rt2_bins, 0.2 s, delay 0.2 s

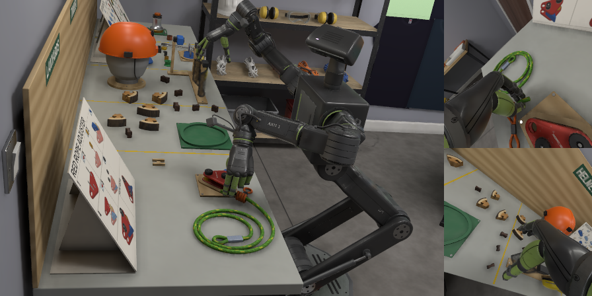R 396 -305 1080, 0 1 -100, 100 -9 0, 96, tips 15 -12 123, 21 106 124, 4 106 125, -13 107 122, -28 104 102. L 441 372 890, 6 -2 -100, -21 -98 1, 5, tips 15 -32 125, 24 -52 126, 6 -53 126, -10 -41 57, -22 -41 51. Base. Camera 782 1623 1659, -21 -87 -44, -98 18 12

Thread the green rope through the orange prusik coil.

0 128 128 128 128 128 128 0 128 128 128 128 128 128 128 128 128 128 128 128 128 128 128 132 132 147 123 105 118 255 128 128 128 128 128 128 128 128 128 128 128 128 128 128 128 128 128 128
